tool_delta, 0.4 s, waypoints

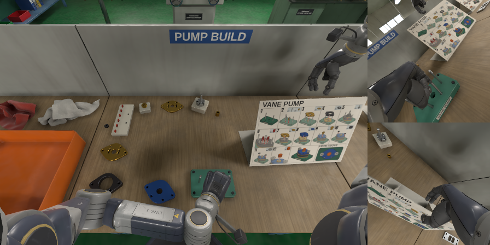R 494 402 454, 1 88 -47, -2 47 88, 40, tips 15 20 124, 24 75 125, 6 74 125, -10 40 66, -21 39 60. L 137 624 180, 18 93 30, -46 36 -81, 0, tips 21 -44 81, 15 -60 128, 6 -44 75, -10 -40 66, -22 -39 60. Base. Head 0 53. Camera 706, 0 80 60, 100 0 0

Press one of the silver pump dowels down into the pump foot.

R500501500500500500501t500501500i500500500m500500500r500500500l500500500 L500509516496499500500t500500500i503519494m500500501r500500500l500500500 B500500500
